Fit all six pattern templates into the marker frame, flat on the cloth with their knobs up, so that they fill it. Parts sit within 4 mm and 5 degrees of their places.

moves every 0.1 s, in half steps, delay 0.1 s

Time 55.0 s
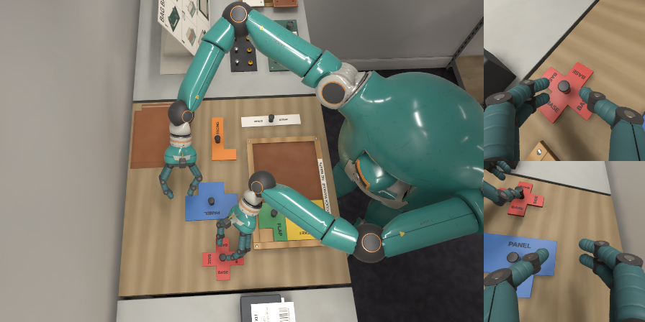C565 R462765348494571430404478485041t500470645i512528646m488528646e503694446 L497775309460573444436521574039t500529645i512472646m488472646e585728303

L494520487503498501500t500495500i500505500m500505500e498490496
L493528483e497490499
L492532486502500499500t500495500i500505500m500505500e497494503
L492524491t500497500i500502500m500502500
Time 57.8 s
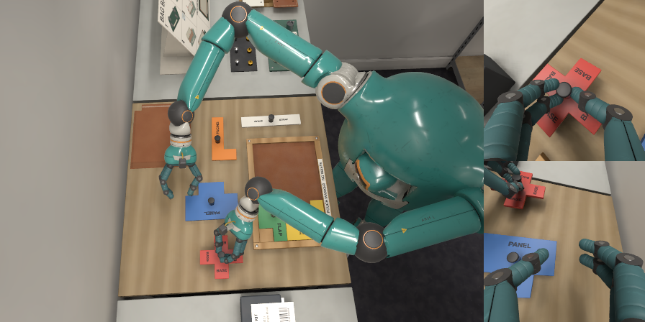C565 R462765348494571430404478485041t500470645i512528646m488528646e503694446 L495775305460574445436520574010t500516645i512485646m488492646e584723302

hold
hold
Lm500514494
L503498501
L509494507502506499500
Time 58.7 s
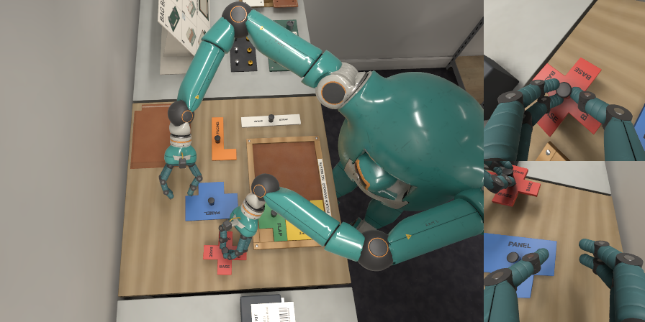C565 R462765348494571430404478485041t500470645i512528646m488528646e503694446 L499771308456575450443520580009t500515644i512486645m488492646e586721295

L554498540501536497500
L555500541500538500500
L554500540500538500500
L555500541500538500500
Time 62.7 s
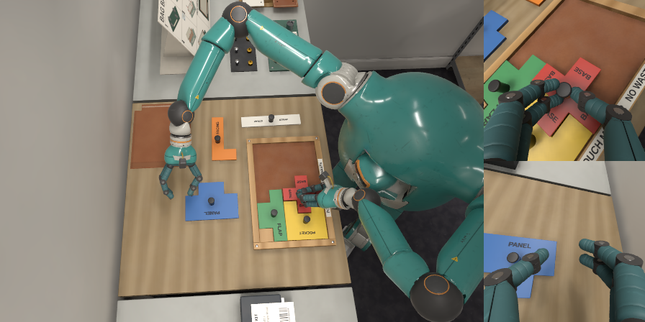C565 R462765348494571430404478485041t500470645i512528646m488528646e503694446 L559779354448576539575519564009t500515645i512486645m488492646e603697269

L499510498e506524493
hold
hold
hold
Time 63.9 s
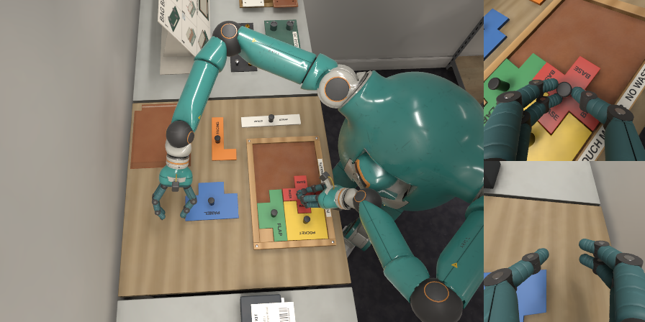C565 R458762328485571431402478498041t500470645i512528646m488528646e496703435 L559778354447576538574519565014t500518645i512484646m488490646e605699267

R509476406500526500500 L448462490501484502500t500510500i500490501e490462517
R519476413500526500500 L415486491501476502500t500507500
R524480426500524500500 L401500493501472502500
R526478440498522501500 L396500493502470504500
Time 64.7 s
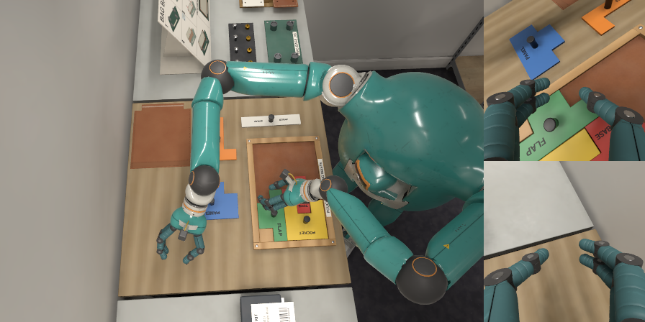C565 R464753299465571439406477527041t500470645i512528646m488528646e490710409 L526771349435574519549520585039t500529645i512473647m488472647e595695279

L399502494500472504500
L401502493500472504500
L410504493500474504500
L424508496500478504500
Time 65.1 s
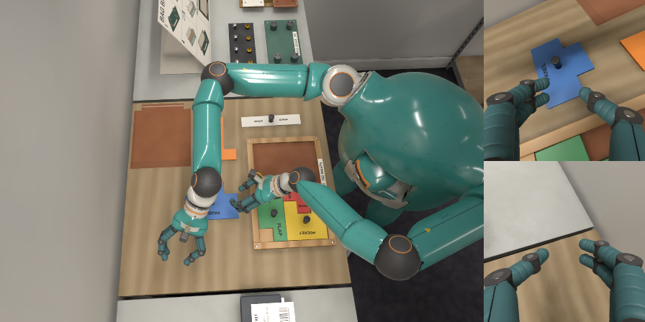C565 R465753298464571439407477528041t500470645i512528646m488528646e490710408 L504772348431572506530521593039t500529645i512472647m488472647e587700291

L446512497499486503500
L469516498
L486512497501498502500
hold
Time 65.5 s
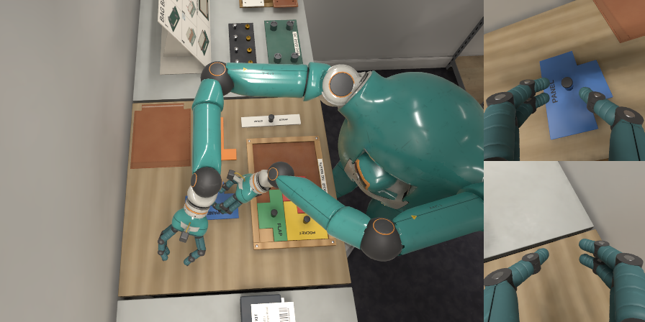C565 R465753298464571439407477528041t500470645i512528646m488528646e490710408 L492774347430571498519521596039t500529645i512472647m488472647e583705300

hold
hold
L493510503t500495500i500505500m500505500
L485520506
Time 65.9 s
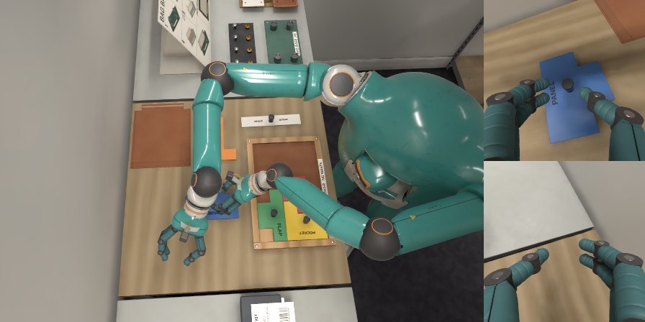C565 R465753298464571439407477528041t500470645i512528646m488528646e490710408 L491775346430571498518521596039t500529645i512472647m488472647e583706300

L482528508i500505500m500505500
L483528505i500501500m500501500
L488526503t500495499i500504499m500504499
L492520501t500498500i500502500m500503500
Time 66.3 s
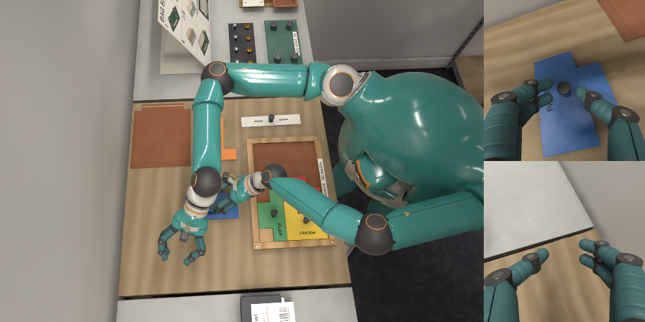C565 R465753298464571439407477528041t500470645i512528646m488528646e490710408 L488780348430571498518521596030t500524645i512477647m488477647e582710304

L496512500t500494499i500505499m500505499
Lt500500501i500501500m500501500
Lt500495499i500504499m500503499
Lt500498501i500503501m500503501
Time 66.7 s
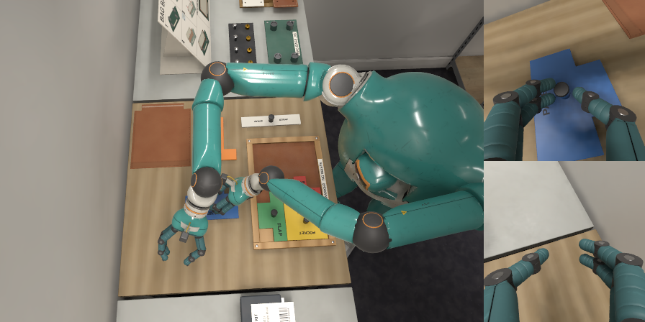C565 R465753298464571439407477528041t500470645i512528646m488528646e490710408 L487783348430571498518521596022t500520645i512480646m488480646e581713306

Lt500496501i500504501
Lt500497501i500504501m500503501
Lt500495500i500499500m500505500
Lt500494500m500505500
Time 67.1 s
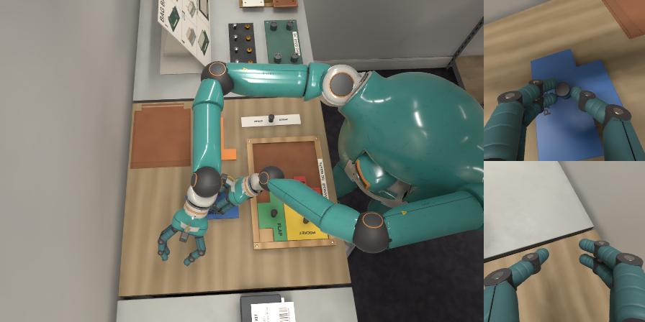C565 R465753298464571439407477528041t500470645i512528646m488528646e490710408 L487783348429571498518521596016t500516646i512483647m488483647e581713306

Lt500499499i500499499m500505500
Lm500505500
Lt500494497i500506498m500504498
Lt500486495i500511497m500508496
Lt500483494i500512497m500509496
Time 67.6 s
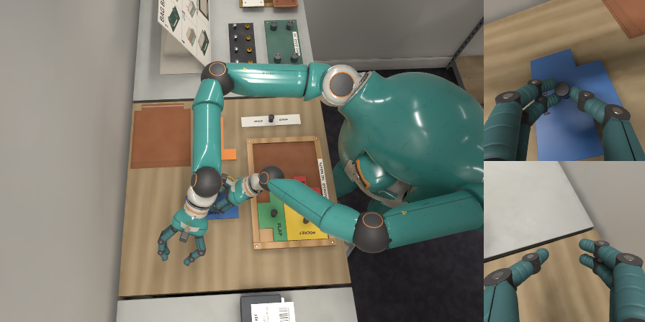C565 R465753298464571439407477528041t500470645i512528646m488528646e490710408 L487783348429571498518521596012t500514645i512482646m488488647e581713306

L498498501t500485494m500509496
L498488501t500487494i500511496e500486500
L500476500e499478498
L499466498e502470495
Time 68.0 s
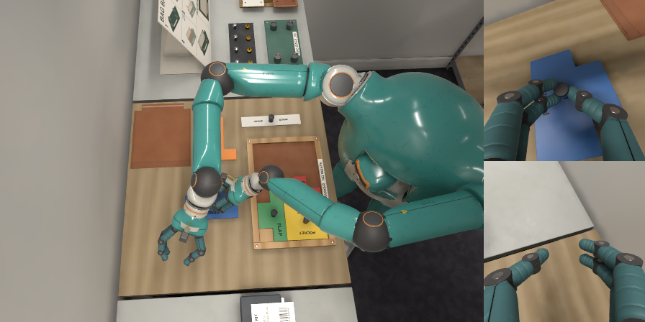C565 R465753298464571439407477528041t500470645i512528646m488528646e490710408 L486781348430571498518521596009t500512645i512483647m488488646e581712306

L500460500e503472492
L500464500t500485493i500513495m500510495e501478493
L499474498t500483492i500514495m500512495e502482495
L500486500t500482491i500516494m500513494
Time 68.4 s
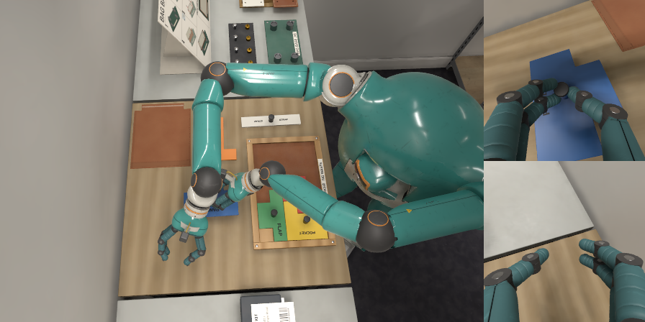C565 R465753298464571439407477528041t500470645i512528646m488528646e490710408 L486774348429571498518521596009t500512645i512483647m488488646e581707305

hold
hold
Lm500513495
L502500499501502502500
L508496503501508502500
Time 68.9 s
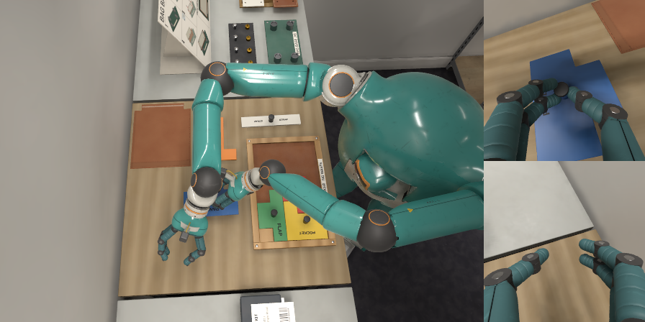C565 R465753298464571439407477528041t500470645i512528646m488528646e490710408 L486773348429571498519521596009t500512645i512483647m488488646e581705305

L518490507500514500500
L530486513500522500500
L539486520501530502500
L546490521501536502500
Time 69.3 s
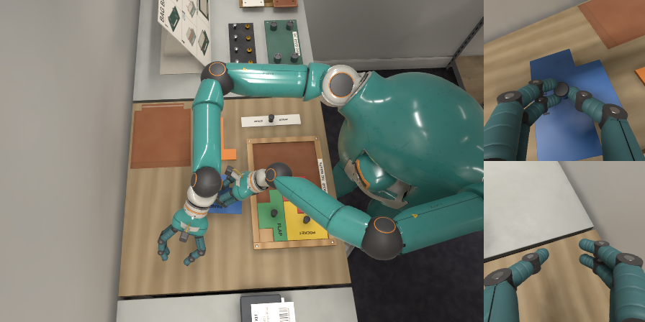C565 R465753298464571439407477528041t500470645i512528646m488528646e490710408 L491771350429570507530521593009t500512645i512483647m488489646e583703300

L549496522500538500500
L549500522499538498500
L547500523500540500500
L547500523500540500500
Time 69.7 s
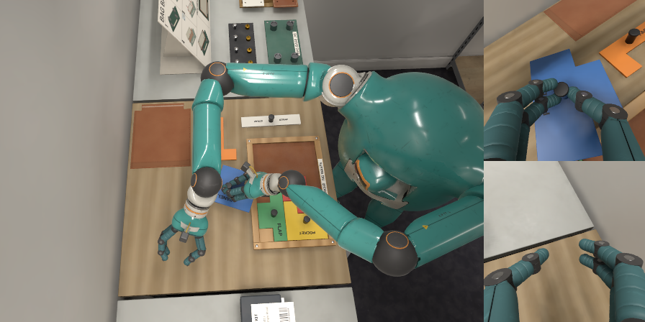C565 R465753298464571439407477528041t500470645i512528646m488528646e490710408 L502770356433570527555521581009t500512645i512483647m488489646e587699291

L547500523500540500500e511464491
L547500523500538500500e508452503
L548502525499540498500e502440521
L551502526499540498500e497414554
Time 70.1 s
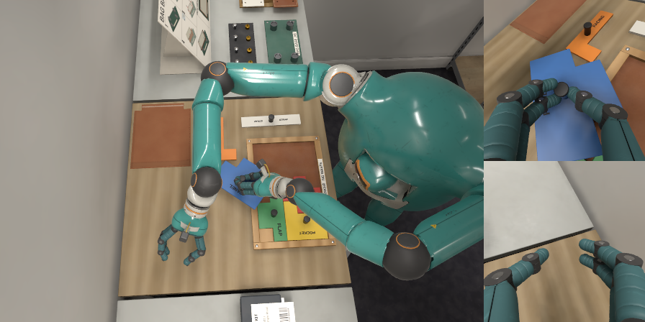C565 R465753298464571439407477528041t500470645i512528646m488528646e490710408 L512770361443569545576522562009t500512645i512483647m488489646e590692289

L546498526500538500500
L546496526500538500500
L545498524500538500500
L548500525499540498500
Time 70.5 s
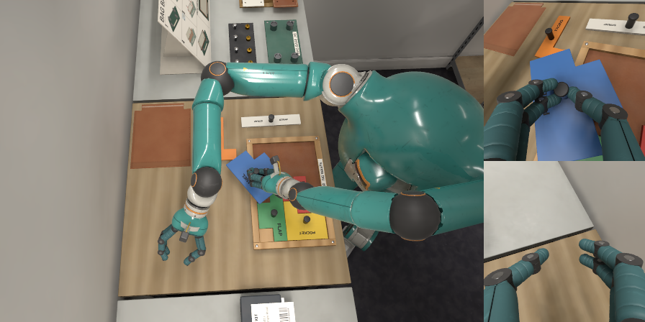C565 R465753298464571439407477528041t500470645i512528646m488528646e490710408 L522770367458569559590522538009t500512645i512483647m488489646e589674304

R499500498 L547500523501540497500
L546500526502540499500
L544500527500538500500
L547500528500540500500
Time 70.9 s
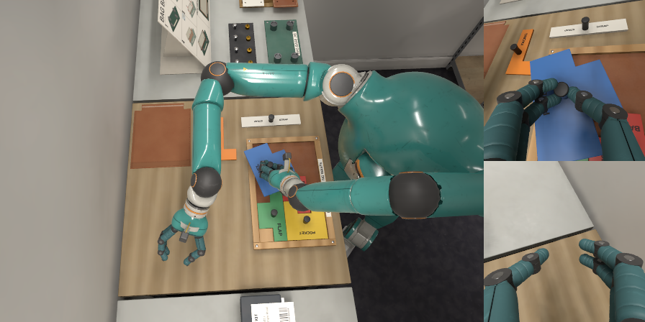C565 R465753298464571439407477528041t500470645i512528646m488528646e490710408 L533770372477569569597522511009t500512645i512483647m488489646e588670313

L544502527500538500500
L538516523500534500500i500517493m500512495
L530528520500526500500
L518536512500516500500
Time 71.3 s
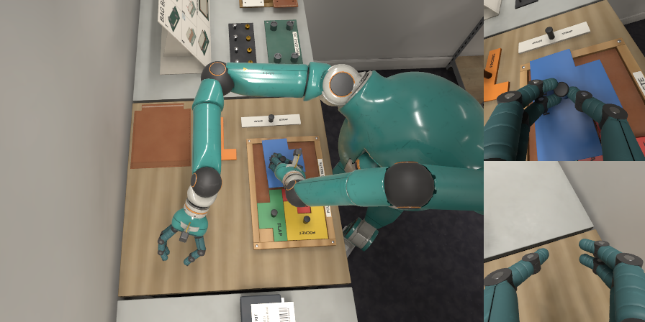C565 R465753298464571439407477528041t500470645i512528646m488528646e490710408 L542772378495569573596522485009t500512645i512483646m488489646e587671318

L506534504
L500520500
L500506500
hold
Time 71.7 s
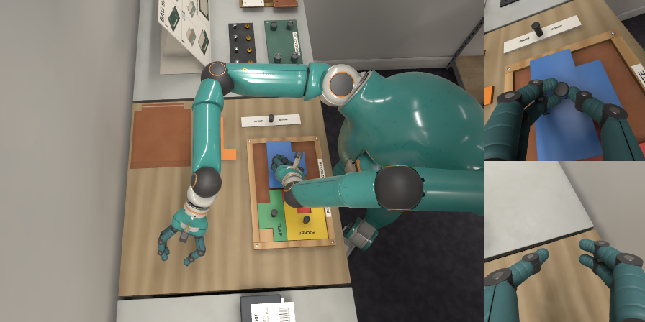C565 R465753298464571439407477528041t500470645i512528646m488528646e490710408 L544777379499569573595522480009t500512645i512483646m488489646e584677319

L500500500
hold
L497500499500498500500
L496502500497496499500
L496506500
L498508501
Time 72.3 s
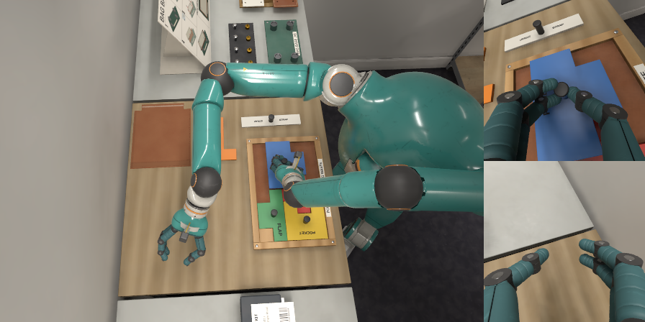C565 R465753298464571439407477528041t500470645i512528646m488528646e490710408 L543778379498569572596522482009t500512645i512483646m488489646e584677319

L500510500
L500510500
L500512500
L501510502
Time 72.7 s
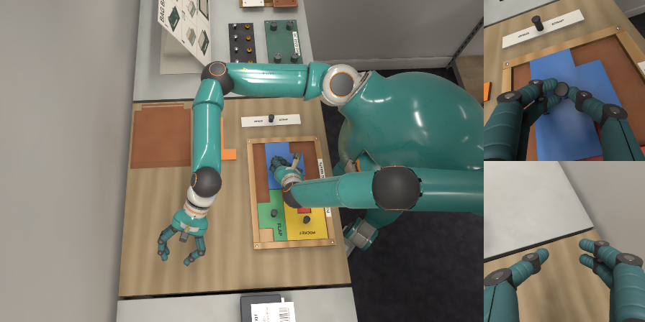C565 R465753298464571439407477528041t500470645i512528646m488528646e490710408 L543780379498570572596522482009t500512645i512483646m488489646e584678319

hold
L502504499
hold
L502504499500500500500
Lt500483492
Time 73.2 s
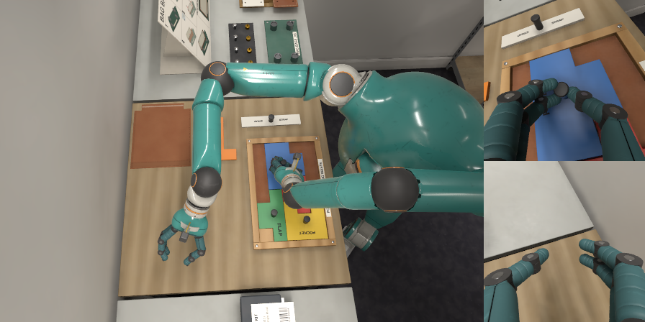C565 R465753298464571439407477528041t500470645i512528646m488528646e490710408 L543781379497569572596522482009t500512645i512483646m488489646e584679319

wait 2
L503504501t500487495i500513495m500509497
L503504501500502500500t500496499i500505499m500503499
Lt500501500i500499500m500499500
Lt500502500i500498500m500498500
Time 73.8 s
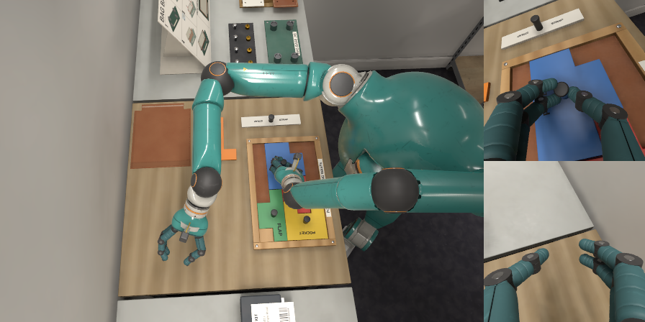C565 R465753298464571439407477528041t500470645i512528646m488528646e490710408 L543781379498569572596523482010t500512646i512482647m488488646e584679319

Lt500503500i500497500m500497500
Lt500504500i500496500m500496500
Lt500507500i500496500m500494500
Lt500505500
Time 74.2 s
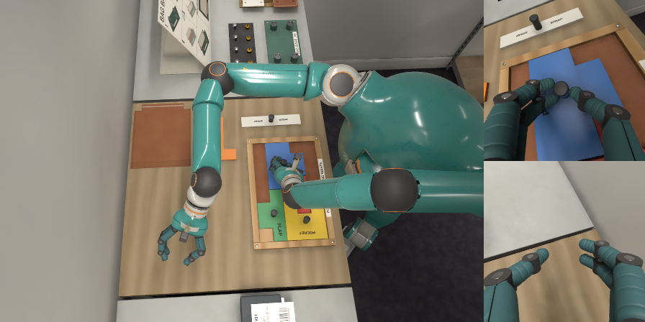C565 R465753298464571439407477528041t500470645i512528646m488528646e490710408 L543781379498569572596522481017t500516646i512478647m488485646e583680319

Li500501500
Lt500502500i500504500
L502498499t500506500i500499500m500495500
L500486496t500512500i500494500m500491500
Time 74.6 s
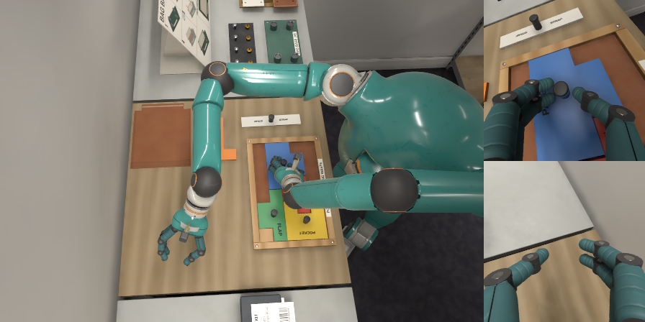C565 R465753298464571439407477528041t500470645i512528646m488528646e490710408 L543781379498569572596522481023t500520645i512479647m488481646e583680319

L500470491t500510500
L500454485t500505500
L500444476m500498500
L501444467
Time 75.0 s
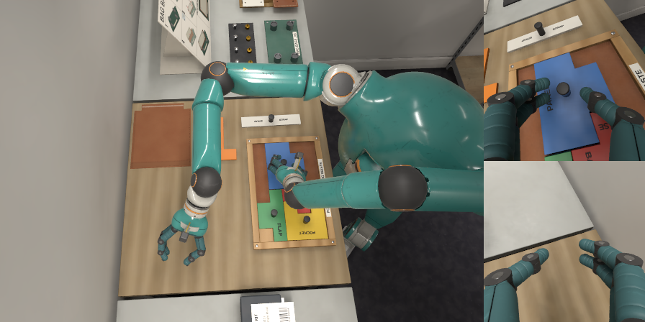C565 R465753298464571439407477528041t500470645i512528646m488528646e490710408 L543774377498569572596523481040t500530645i512472647m488472646e585675318

L499452463e521466473
L500466470
L501478478
L502488488
